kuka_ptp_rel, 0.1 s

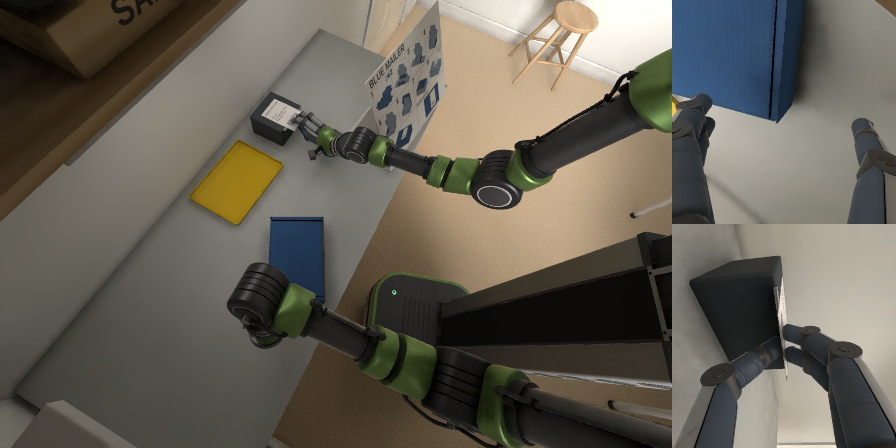R joints 19 4 73 -13 -30 17, 648 -450 876, 88 -46 -4, 3 -2 100, 0, tips 0 -7 145, 12 6 147, -12 6 146. L joints -13 21 82 -19 -110 -70, 581 95 900, 7 -33 -94, -20 92 -34, 126, tips 0 75 145, 12 -74 147, -12 -74 147. Torso joints 696. Base. Camera 492 170 1617, -2 -39 -92, -98 -17 9

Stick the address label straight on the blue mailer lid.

R: PTP_REL {A1 0.03, A2 -1.61, A3 2.98, A4 0.48, A5 -1.30, A6 -0.57}
L: PTP_REL {A1 0.00, A2 -0.09, A3 0.18, A4 -0.01, A5 -0.06, A6 -0.02}
